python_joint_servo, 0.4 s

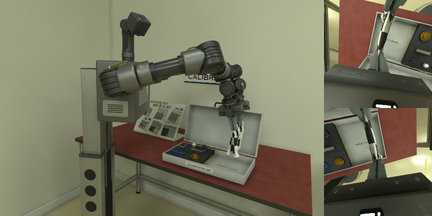R joints 108 -2 -110 82 -66 6 110, 594 12 263, 26 7 -96, 88 -43 21, 3. L joints 104 17 -109 76 -63 18 38, 642 115 262, 11 -24 -96, -89 40 -20, 4. Torso joints 801. Base. Camera 370 -1086 553, -13 97 -19, 99 13 3
right.servo_j([1.885, -0.028, -1.927, 1.428, -1.152, 0.105, 1.920])
right.gripper.move(0.003)
left.servo_j([1.822, 0.295, -1.907, 1.319, -1.095, 0.318, 0.663])
left.gripper.move(0.004)
torso.move(0.801)
base.move(0.000, 0.000, 0.000)

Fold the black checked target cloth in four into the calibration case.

right.servo_j([1.857, -0.037, -1.952, 1.383, -1.132, 0.086, 1.885])
right.gripper.move(0.000)
left.servo_j([1.792, 0.273, -1.921, 1.261, -1.067, 0.312, 0.632])
left.gripper.move(0.000)
